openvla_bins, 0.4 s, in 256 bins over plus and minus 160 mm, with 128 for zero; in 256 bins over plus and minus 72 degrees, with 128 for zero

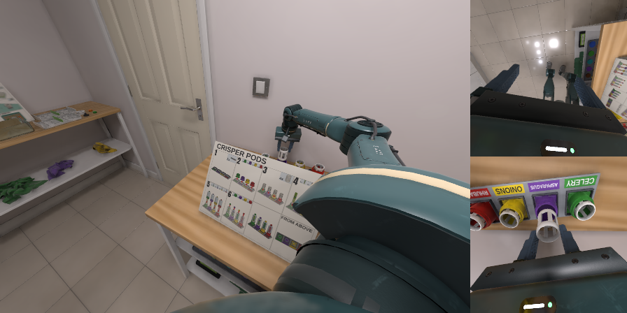R 249 -38 798, 5 68 73, -98 -12 18, 42. L -469 97 183, 0 81 58, 75 -38 53, 110. Base. Head -41 36. Camera 571, 0 -81 -58

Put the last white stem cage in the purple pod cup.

129 138 133 128 128 128 85 128 128 128 128 128 128 255 128 128 128 128 128
